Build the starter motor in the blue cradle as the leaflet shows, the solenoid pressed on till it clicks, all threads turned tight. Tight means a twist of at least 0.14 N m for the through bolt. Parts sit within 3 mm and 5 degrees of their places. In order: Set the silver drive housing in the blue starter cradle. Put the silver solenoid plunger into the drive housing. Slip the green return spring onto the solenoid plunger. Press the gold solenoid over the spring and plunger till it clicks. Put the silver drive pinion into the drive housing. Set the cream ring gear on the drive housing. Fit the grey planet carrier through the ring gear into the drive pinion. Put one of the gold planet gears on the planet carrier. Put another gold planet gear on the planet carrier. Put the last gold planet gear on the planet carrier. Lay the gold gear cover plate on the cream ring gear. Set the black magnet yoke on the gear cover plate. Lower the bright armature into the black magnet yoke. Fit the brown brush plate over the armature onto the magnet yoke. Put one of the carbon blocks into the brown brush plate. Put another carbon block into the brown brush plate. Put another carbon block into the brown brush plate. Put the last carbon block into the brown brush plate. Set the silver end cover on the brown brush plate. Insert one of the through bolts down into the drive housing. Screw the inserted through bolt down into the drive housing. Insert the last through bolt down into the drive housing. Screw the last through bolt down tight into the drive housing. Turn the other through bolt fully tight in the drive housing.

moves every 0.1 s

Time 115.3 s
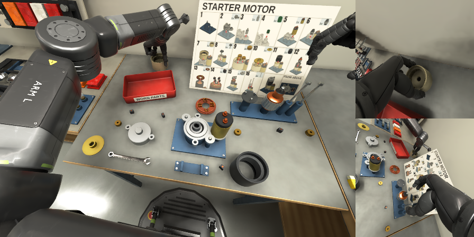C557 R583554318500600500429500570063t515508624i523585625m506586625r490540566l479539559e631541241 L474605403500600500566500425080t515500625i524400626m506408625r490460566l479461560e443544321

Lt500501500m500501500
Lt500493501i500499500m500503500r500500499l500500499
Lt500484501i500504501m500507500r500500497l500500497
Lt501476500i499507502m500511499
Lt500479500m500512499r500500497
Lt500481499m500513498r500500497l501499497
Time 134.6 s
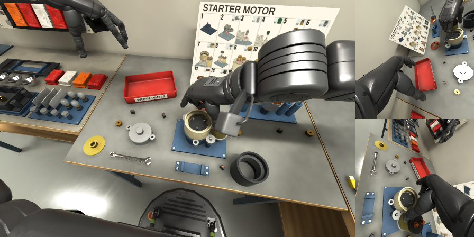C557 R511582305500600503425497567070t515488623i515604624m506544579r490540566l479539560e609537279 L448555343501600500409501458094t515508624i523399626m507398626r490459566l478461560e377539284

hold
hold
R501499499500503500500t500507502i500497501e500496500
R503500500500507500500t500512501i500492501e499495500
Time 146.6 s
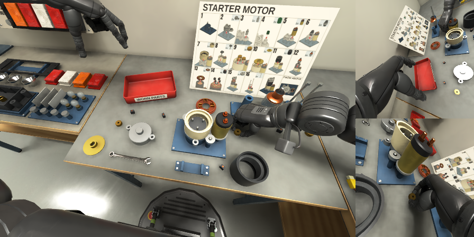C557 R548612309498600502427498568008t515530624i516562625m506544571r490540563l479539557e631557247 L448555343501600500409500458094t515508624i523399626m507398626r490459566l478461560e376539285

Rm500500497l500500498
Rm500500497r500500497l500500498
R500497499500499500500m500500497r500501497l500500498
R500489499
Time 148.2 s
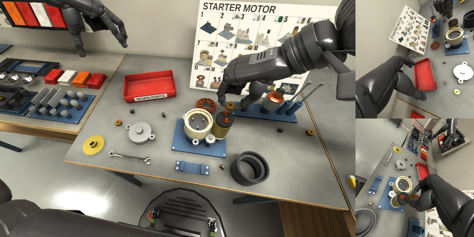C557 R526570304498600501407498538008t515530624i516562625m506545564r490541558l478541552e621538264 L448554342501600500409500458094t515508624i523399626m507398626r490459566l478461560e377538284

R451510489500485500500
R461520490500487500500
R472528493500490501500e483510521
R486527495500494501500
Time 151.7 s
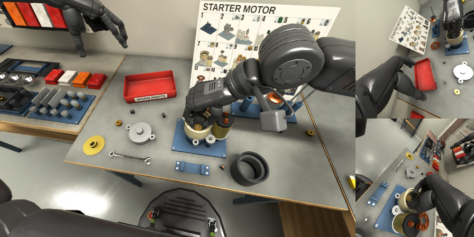C557 R511584301498600501402498520014t515526625i515568626m507543572r490540566l479539560e611544278 L448554342501600500409501458094t515508624i523399626m507398626r490459566l478461560e377539284

Lt500502500i496497499m498529493
Lt500503499i494496498m499551472
Lt500504499i493496498m500548457
Lm504528461
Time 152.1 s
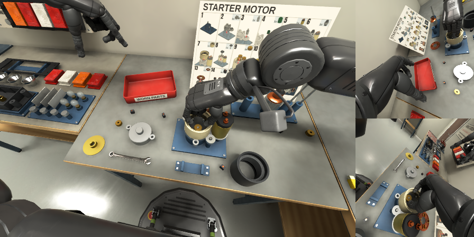C557 R511584301498600501402498520014t515526625i515568626m507543574r490540566l479539560e611544278 L448554342501600500409501458076t515510624i518397625m501440609r490459566l478461560e377539284

Lm503509477
Lm500502489
hold
R501497499 L500500497t500498501i500503501
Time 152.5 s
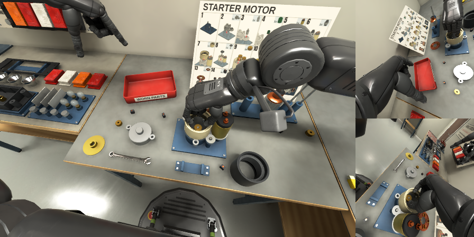C557 R511584301498600501402498520014t515526625i515568626m507543574r490540566l479539560e611544278 L448554342501600500409501458071t515512623i515396624m506456576r490459566l478461560e377539284

R502488499500501500500 L499506492500502500500t500492501i500508501m500500499
R505477500500503500500 L497514485501503500500t500489501i500512501
R516468503500506500500 L495523477501505500500t500486501i500510500
R528466505500509500500e515484479 L493530472500506500500
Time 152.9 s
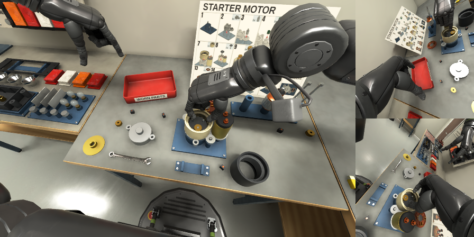C557 R513576302498600501403498524014t515526625i515568626m507543574r490540566l479539560e612540276 L447560337501600501408501462054t515502625i515409626m506456575r490459566l478461560e373542280

R542470508500510500500 L493537470500507499500t500495499i500506499
R549478510500510499500 L493539470500507499500t500498498i500510500
R552483512499511499500 L494542473500508499500t500493499i500511500
R552484512499511499500 L495544477500507499500t500489500i500511500
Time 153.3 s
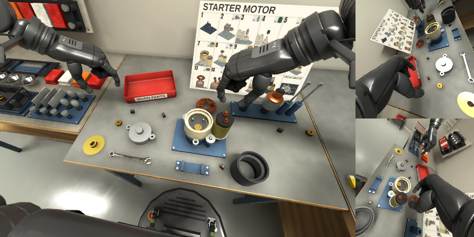C557 R532566307498600501408498539014t515526625i515568626m507543574r490540566l479539560e622538263 L443576326502600501404502472041t515494624i515419626m506456575r490459566l478461560e367549268

R552485511500510499500e517500469 L496546482500506500500t500489500i500510500
R552485511500510499500 L496547486500505500500t500489500i500506500
R552484511500511500500 L497545490500504500500t500495500i500501500
R552484512500511500500 L499540493500503499500t500496500i500507499m500500499r500500499l500499499
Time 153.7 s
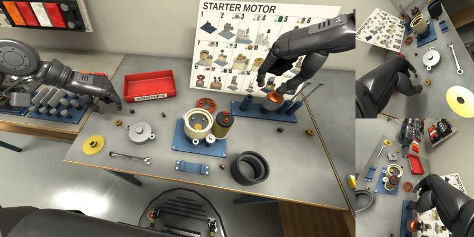C557 R553560311499600501415499552014t515526625i515568626m507543574r490540566l479539560e628539251 L442596320502600500402502479025t515481624i515427626m507457575r490459566l478461560e364552261

R552484512499511499500 L500530497t500501500i500502500r500501500l501500500
R551484512499510499500 L500520499500501500500t500499500
R549485511500510499500e504498488 L500510500t501491499i501507499m500500499r500500499l500500499
R544487510500509499500e503498490 Lt500496500i500499500m500500501r499500500l500499500
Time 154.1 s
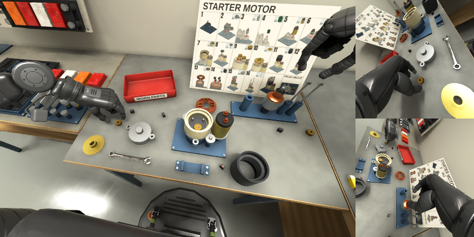C557 R574554316499600500423499564014t515526625i515568626m507543574r490540566l479539560e631540244 L442605319503600500402503481021t515480624i515431625m507457574r490460566l479461559e364553260

R531496506500507499500e502500493 Lt500498500r500499500
R518505503500505499500e502502494 Lr500500501l500500501
R507506501
R502502500
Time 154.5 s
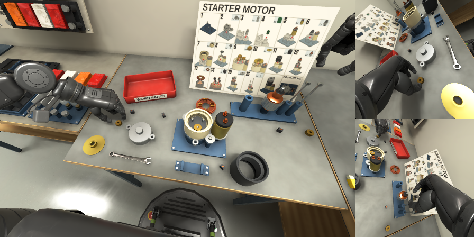C557 R583554319500600500428500570014t515526625i515568626m507543574r490540566l479539560e631541242 L442606319503600500402503481019t515477624i515429626m507457575r490460566l478461560e364553261

hold
hold
hold
L499506500
L499513501
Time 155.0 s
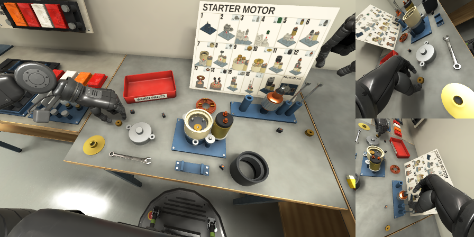C557 R583555319500600500428500570014t515526625i515568626m507543574r490540566l479539560e632541242 L442606319503600500402503481020t515477624i515429626m507457575r490460566l478461560e364553261

L499515501
L500511500
L500505499
L500501499
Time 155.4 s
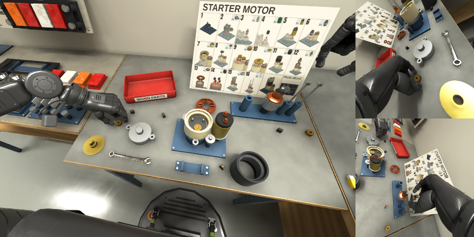C557 R583555319500600500428500570014t515526625i515568626m507543574r490540566l479539560e632541242 L441611320503600500402503481020t515477624i515429626m507457575r490460566l478461560e364554261

hold
hold
R500499500
hold
L500500500t500501500
hold
L500500500
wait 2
Lt500496500i500505500
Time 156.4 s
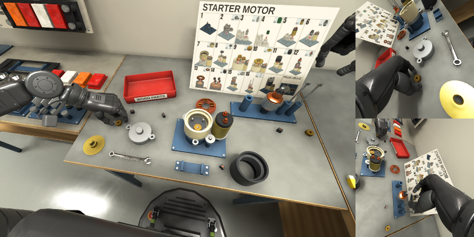C557 R583554319500600500428500570014t515526625i515568626m507543574r490540566l479539560e632541242 L441612320503600500402503481020t515478624i515429626m507457575r490460566l478461560e364554262

hold
Lt500495500i500506500
Lt500495500i500506500
Li500506500
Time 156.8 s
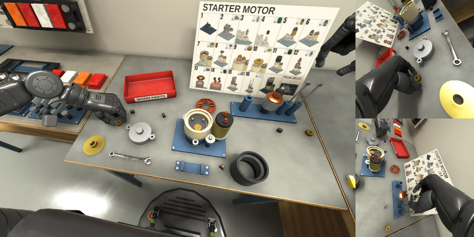C557 R583554319500600500428500570014t515526625i515568626m507543574r490540566l479539560e632541242 L441612320503600500402503481013t515474625i515436626m507457575r490460566l478461560e364554262

Lt499495500i500506500
Lt500495500i501506500
Lt499498499i500502499
Lt500494498i501506498m500500498r500500499l501500499
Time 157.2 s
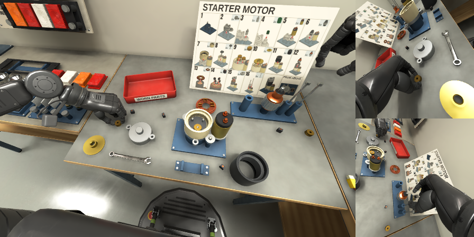C557 R583554319500600500428500570014t515526625i515568626m507543574r490540566l479539560e632541242 L441612320503600500402503481010t515473625i516439626m507457575r490460566l478461560e364554262

Lt500491498i501508497m500500497r500500497l501500497
Li501507498
Lm500500497r500500497
Lt501492498m500500497r500500497l500500498
Lm500500497r500500497l500500498
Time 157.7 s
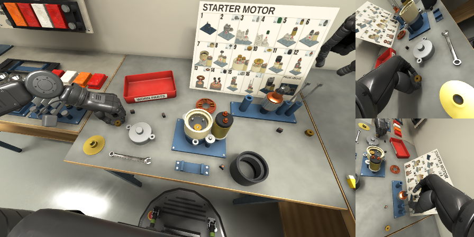C557 R583554319500600500428500570014t515526625i515568626m507543574r490540566l479539560e632541242 L441612320503600500402503481009t515473625i516440625m507456571r490460563l479461557e364554262

hold
L500498500m500500497r500500497l501499498
L501488499501502500500
L503476499501505500500i501506498m500500497r500499498l500499498
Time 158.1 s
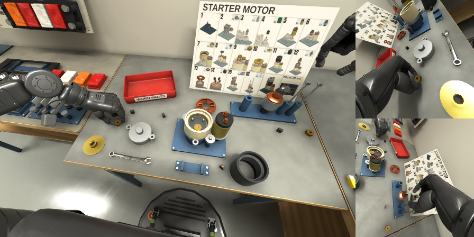C557 R583554319500600500428500570014t515526625i515568626m507543574r490540566l479539560e632541242 L441611320503600500402503481009t515472624i516440625m507456568r490460560l479460554e364554261

L509463498500510500500t500495499i500504499
L517457497500514500500m499500500r500499500l500500501
L525462496500517500500i501504499e509491529
L531471495500518500500m500500502r500499501e514487535
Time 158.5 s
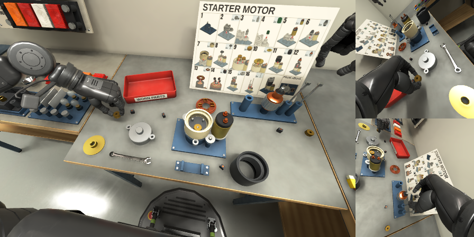C557 R583554319500600500428500570014t515526625i515568626m507543574r490540566l479539560e632541242 L448595319503600501400503499009t515472624i515440626m506456566r490459559l479460554e367552269

L537480494499519500500e518488539
L542485492499520500500e522490542
L545488491500520500500e527491544
L546489491500519500500e532490544
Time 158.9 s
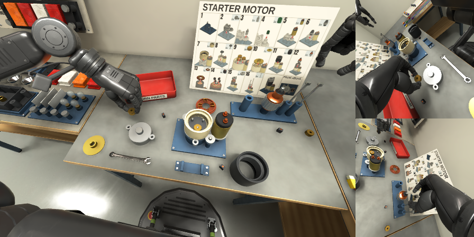C557 R583554319500600500428500570014t515526625i515568626m507543574r490540566l479539560e631541242 L464588316502600499404502527009t515472624i516440626m507456568r490458560l479460554e376547285

L546489491500519500500e536491543
L546489491500520499500e540491541
L546490491500520499500e544492539
L547489491500519499500e547491536
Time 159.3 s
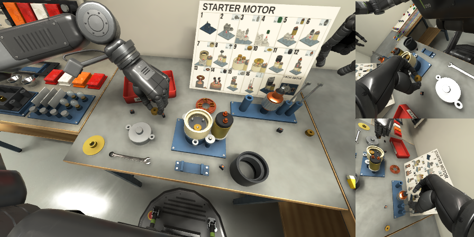C557 R583554319500600500428500570014t515526625i515568626m507543574r490540566l479539560e631541241 L483584313502600498415503553009t515472624i516440626m507456568r490458560l479460554e391543302

L546489491500519500500e550493533
L546489491500519500500t501494499i500506498e552493529
L546489491500519499500t502494499e556493525
L544490492500519499500t502492499i501507498m500500499l500500499e555494520
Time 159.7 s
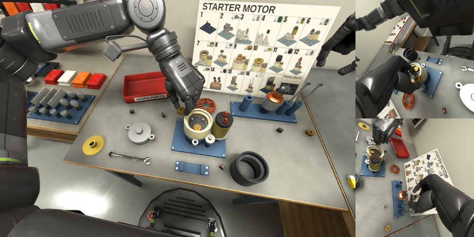C557 R583554318500600500428500570014t515526625i515568626m507543574r490540566l479539560e631541241 L502580309502600498433503574009t516472624i516440625m507456568r490458560l479460554e413540314

L537495492500518500500t501492498i501508498m500500498r499500499
L528502494500515500500r499499498l500499498
L517510496500511499500t500493498i501507498
L507514498501506499500t500495499i501505499l501500500
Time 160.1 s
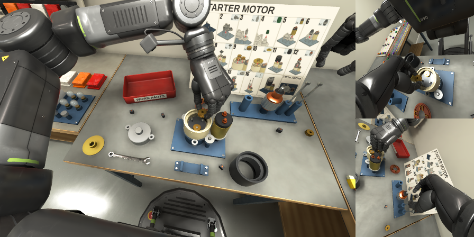C557 R583555319500600500428500570014t515526625i515568626m507543574r490540566l479539560e631541241 L515581307501600497451503587009t516472624i516440626m507456566r490458558l478459553e430541320

L501510499501503500500m500500501r500501501
Lr500501502l500501502
Lm500500502
hold
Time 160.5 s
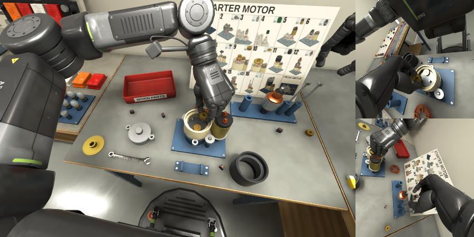C557 R583554319500600500428500570014t515526625i515568626m507543574r490540566l479539560e631541241 L516584307501600498453502588009t516472624i516440626m507456567r490458560l478460554e431542320

hold
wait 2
L497498499
hold
hold
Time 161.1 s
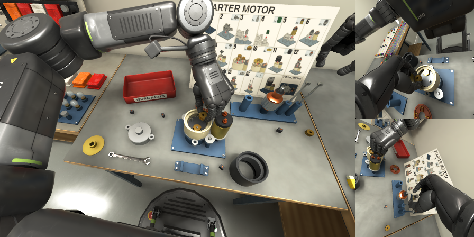C557 R583554319500600500428500570014t515526625i515568626m507543574r490540566l479539560e631541241 L515583307501600498453502588009t516472624i516440626m507456568r490458560l478460554e431542320

hold
L500503499
L501507499
L500509499
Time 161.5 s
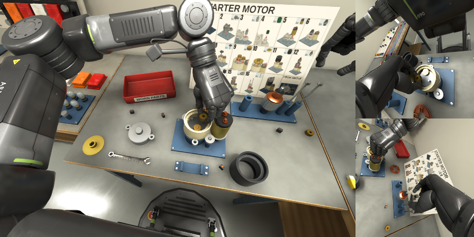C557 R583554319500600500428500570014t515526625i515568626m507543574r490540566l479539560e631541241 L516585307501600498453502588009t516472624i516440626m507456568r490458560l478460554e431543320

L499507499
hold
hold
L499499499
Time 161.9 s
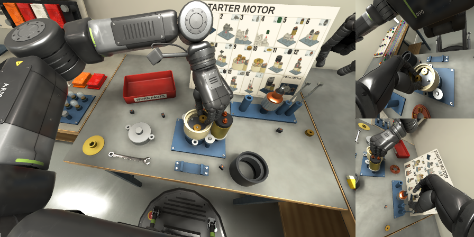C557 R583554319500600500428500570014t515526625i515568626m507543574r490540566l479539560e631541241 L516587307501600498453502588009t516472624i516440626m507456568r490458560l478460554e431544320

Le501497500
hold
hold
hold
Lt500498499i500503499
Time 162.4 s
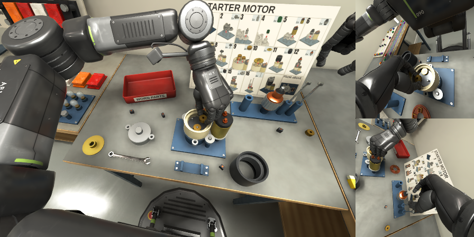C557 R583554318500600500428500570014t515526625i515568626m507543574r490540566l479539560e631541241 L516587307501600498453502588009t516472624i516440626m507456568r490458560l478460554e431543320

Lt500499500i500501500
Lt500501500i500499500
Lt500502500i500498500
Lt500502500i500497500
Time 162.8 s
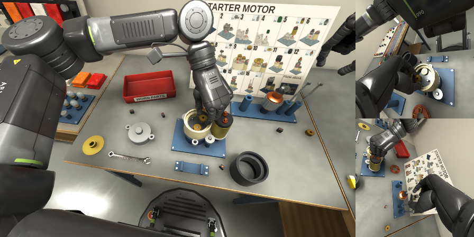C557 R583554318500600500428500570014t515526625i515568626m507543574r490540566l479539560e631541241 L516587307501600498453502588012t516474624i516439626m507456568r490458560l478460554e431543320

Lt500503500i500496500
Lt500505500i499495500
Li499494500
Lt499505500
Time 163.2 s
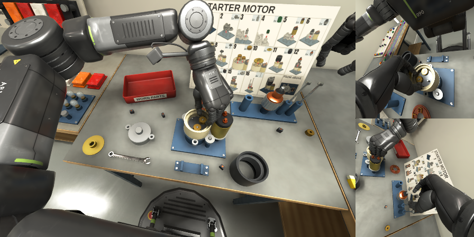C557 R583554318500600500428500570014t515526625i515568626m507543574r490540566l479539560e631541241 L516587307501600498453502588015t517476624i515435625m507456568r490458560l478460554e431543320

Lt499505500i499496500
L499496500
L499491500
L500489499t499501500i500498500m499500506r500501506l501501505
Lt499494500i501505499m499500505r500501505l501501504
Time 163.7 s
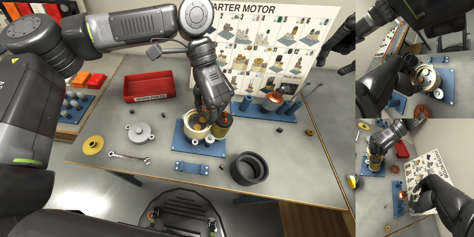C557 R583554318500600500428500570014t515526625i515568626m507543574r490540566l479539560e631541241 L516584307501600498453502588021t516480624i515432626m507456569r490459561l478460555e431542320

L499497499499500500500t500490499i501508498m500500501r500500501l501500501
Lt500498500i499500500m500500502r500500502l500500502
Lt499500500i500499500
R500500498t500498500i499502500 L498498499t499501501i499496501r500500502l500500502
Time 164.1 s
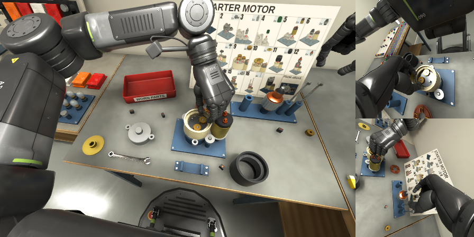C557 R583554318500600500428500570014t515526625i515568626m507543574r490540566l479539560e631541241 L516584307501600497453503588014t515474624i515435625m506457573r490459565l478461559e431542320

R505506496500501500500t500496500i499504500 L495492501500496500500r500500501
R511515493500503500500i500503500 L490485504501492500500
R519525490500504500500 L481483508501487500500i500499500e474489493
R525533487501504500500 L473484512500483500500e465490490
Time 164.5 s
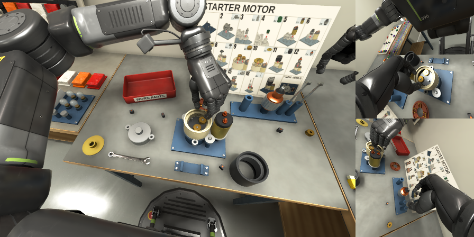C557 R588560316500600500431500572020t515523625i515571626m507543574r490540566l479539560e633544236 L512579309501600498444502583014t515474625i515433625m506457574r490459566l478461560e425540318

R528537486501505501500 L468485515500480500500e460492487
R529539486501505501500 L466485516500480500500e460494485
R528539487501505500500 L467485516500481500500e463492483
R527542487500505500500 L467485516500481501500e465494482
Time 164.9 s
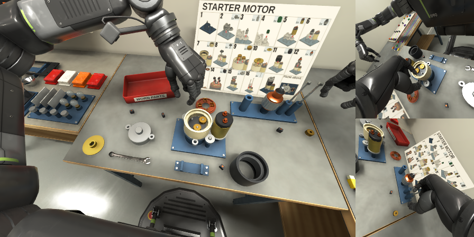C557 R600577311499600501436498577020t515522625i515571626m507543574r490540566l479539560e635550222 L499574315502600498423503564014t515474625i515433625m506456574r490459566l478461560e409536312

R522543488500505500500 L467485516500480501500e467495481
R518546490500505500500 L466486516500480501500
R512545493501504500500 L466486516500481500500
R508542496501503500500 L467484516501481500500
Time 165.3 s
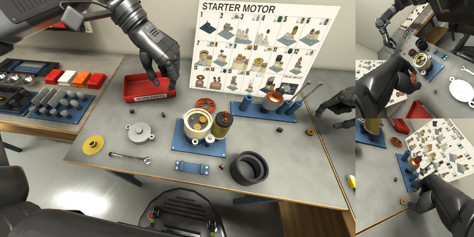C557 R608595307499600502441498581020t515522625i515571626m507543574r490540566l479539560e635552212 L486568322501600498409502540014t515474625i515433625m506456574r490459566l478461560e396535304

R503532497 L467485516501480501500
R500520498500501500500 L467485516500480501500e477495478
R499509499 L466485516500481501500
L467485516501481500500
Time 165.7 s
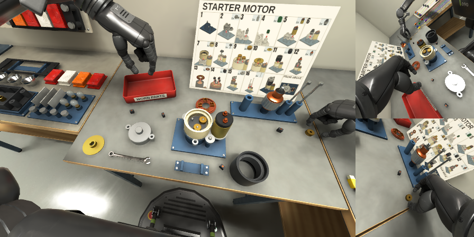C557 R609606307498600502442498582020t515522625i515571626m507543574r490540566l479539560e635553211 L472562329501600499401501513014t515474625i515433625m506456574r490459566l478461560e386534296

L467486516501480500500
L467485516500480500500
L468485515500481501500
L468485515500481501500
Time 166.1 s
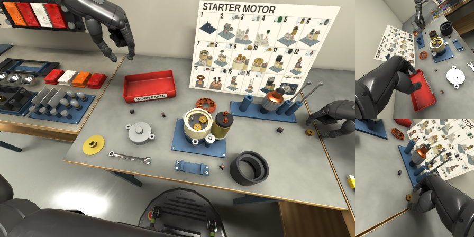C557 R609606307499600502442498582020t515522625i515571626m507543574r490540566l479539560e635553211 L459556336501600500401501485014t515474625i515433625m506456574r490459566l478461560e380535289

L469486515500481501500
L472489513500483501500e492498488
L481497509501487501500e494499491
L490505505501491500500e495502493
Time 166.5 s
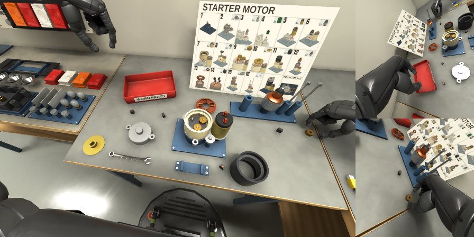C557 R609606307499600502442498582020t515522625i515571626m507543574r490540566l479539560e635553211 L448553342500600500408500462014t515474625i515433625m506456574r490459566l478461560e377535284

L497506501
R500499500 L499502500
hold
hold
hold
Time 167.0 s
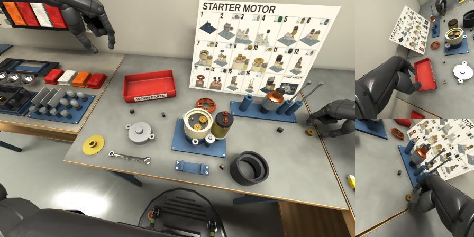C557 R609606307499600502442498582020t515522625i515571626m507543574r490540566l479539560e635553211 L448554342500600500409500459014t515474625i515433625m506456574r490459566l478461560e376535283

hold
hold
R499499500
L500500499
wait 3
R499506500
R499513500501501500500 L500499500
